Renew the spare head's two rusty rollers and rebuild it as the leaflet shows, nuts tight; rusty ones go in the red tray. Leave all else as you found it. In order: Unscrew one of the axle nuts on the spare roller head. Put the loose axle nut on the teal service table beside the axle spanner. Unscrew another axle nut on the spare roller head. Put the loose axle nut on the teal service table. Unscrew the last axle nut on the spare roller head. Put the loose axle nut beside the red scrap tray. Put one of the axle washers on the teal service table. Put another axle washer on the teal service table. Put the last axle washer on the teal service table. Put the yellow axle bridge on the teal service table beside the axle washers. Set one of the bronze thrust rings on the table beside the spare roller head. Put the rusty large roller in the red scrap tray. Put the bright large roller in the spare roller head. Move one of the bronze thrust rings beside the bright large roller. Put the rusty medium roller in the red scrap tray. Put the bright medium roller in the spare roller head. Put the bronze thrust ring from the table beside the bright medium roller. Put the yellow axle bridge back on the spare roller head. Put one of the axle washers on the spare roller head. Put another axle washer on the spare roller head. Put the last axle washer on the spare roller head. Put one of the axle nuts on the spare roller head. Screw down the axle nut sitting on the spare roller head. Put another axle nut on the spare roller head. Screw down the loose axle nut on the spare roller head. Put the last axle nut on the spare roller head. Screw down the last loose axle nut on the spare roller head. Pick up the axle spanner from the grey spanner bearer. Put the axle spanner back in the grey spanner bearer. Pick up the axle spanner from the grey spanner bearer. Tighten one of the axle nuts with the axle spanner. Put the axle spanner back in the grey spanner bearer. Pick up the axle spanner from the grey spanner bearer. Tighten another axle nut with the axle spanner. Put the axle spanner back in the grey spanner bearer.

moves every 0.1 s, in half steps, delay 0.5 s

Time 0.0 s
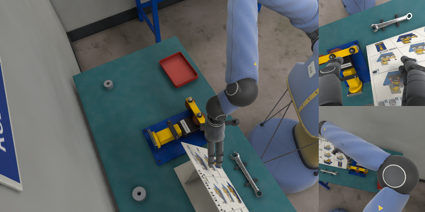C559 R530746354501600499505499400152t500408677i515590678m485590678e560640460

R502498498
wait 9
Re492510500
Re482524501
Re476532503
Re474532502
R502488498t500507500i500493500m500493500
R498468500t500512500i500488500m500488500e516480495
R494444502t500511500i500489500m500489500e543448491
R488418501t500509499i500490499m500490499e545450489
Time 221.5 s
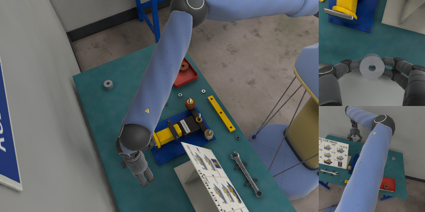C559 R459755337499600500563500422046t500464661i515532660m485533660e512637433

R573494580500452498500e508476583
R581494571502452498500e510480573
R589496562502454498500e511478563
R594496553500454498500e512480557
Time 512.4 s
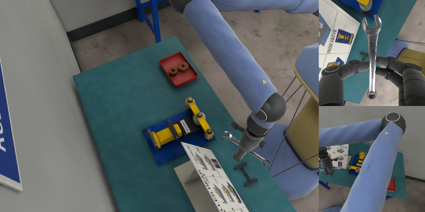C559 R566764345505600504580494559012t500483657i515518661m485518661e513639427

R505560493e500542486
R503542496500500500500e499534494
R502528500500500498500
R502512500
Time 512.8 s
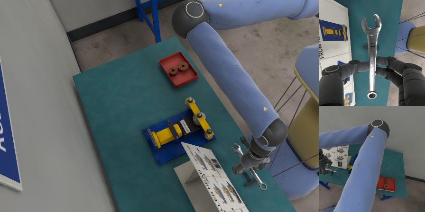C559 R568781335503600502593497537012t500484656i515518661m485519662e513655416

hold
R502498498
hold
hold
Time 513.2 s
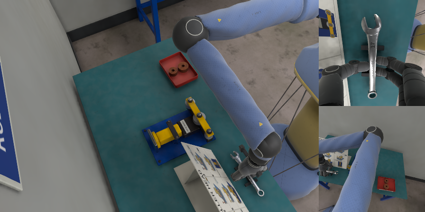C559 R568793333502600502593497537012t500484656i515518661m485519662e514662413

hold
Rt500504498i500496499m500495498
R502496498t500500501i500499500m500499500
R502494498t500499500i500501500m500501500
Rt500497500i500503499m500503500
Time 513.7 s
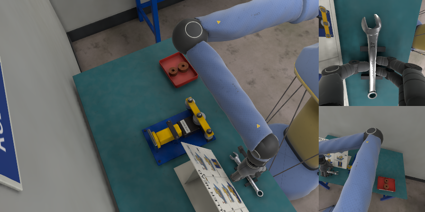C559 R568795333503600501593497537012t500484656i515518661m485519662e513663414

Rt500497499i500504499m500504499
Rt500493501i500506499m500507499
Rm500504498
hold
R502494500t500496501i500502500m500501499
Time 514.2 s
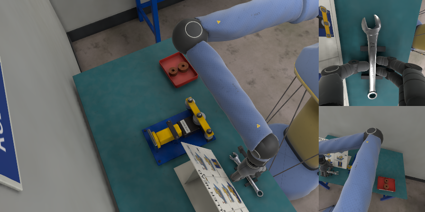C559 R568794333503600501593497537015t500482657i515519662m485520663e513662414

R502478500t500489501i500510499m500509499
R504456499t500489502i500510501m500510501
R508430501t500491502
R513410506t500499500i500501500m500501500e504438513
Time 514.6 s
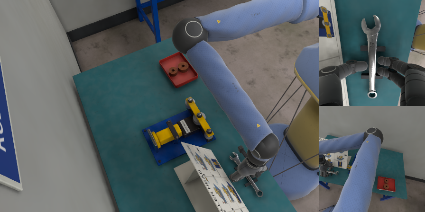C559 R568794333503600501593497537027t500476657i515524660m485526661e513662414

R525402508t500497504i500507508m500506508e506430513
R534402512t500493512i500511515m500511515e508434512
R536404514t500490515e510436514
R534406514e514430513
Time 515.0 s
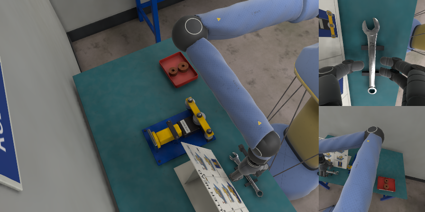C559 R569787333503600501593497537045t500466659i515533661m485533661e513656415

R530422511i500501503e523414506
R525442508t500496502i500500501e524422504
R516468503t500500499
R506488499t500499499
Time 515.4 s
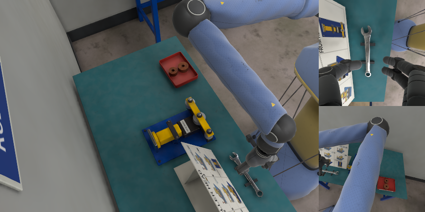C559 R574766336502600500593498537061t500460667i515543672m485543672e515640418

hold
hold
hold
hold
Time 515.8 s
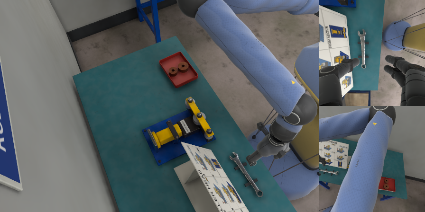C559 R580751338502600500593498537071t500453676i515546677m485546676e520625419

hold
R505498497
hold
R502498498
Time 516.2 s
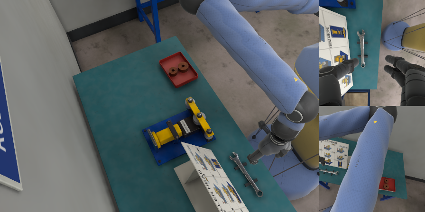C559 R580750338503600501593497537070t500453675i515546677m485546676e520625419

hold
hold
hold
hold
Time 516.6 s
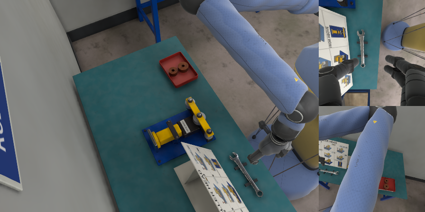C559 R580750338503600501593497537070t500453675i515546677m485546676e520625419

hold
hold
hold
hold
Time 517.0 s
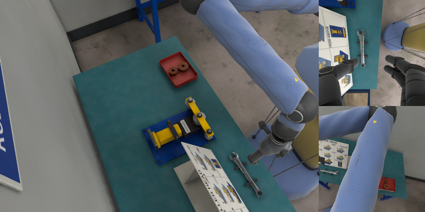C559 R580750338503600501593497537070t500453675i515546677m485546676e520625419

hold
hold
hold
hold
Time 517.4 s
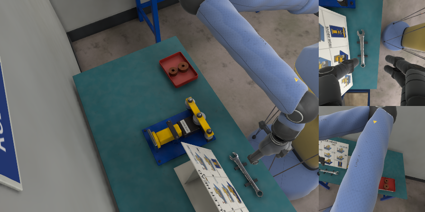C559 R580750338503600501593497537070t500453675i515546677m485546676e520625419

done
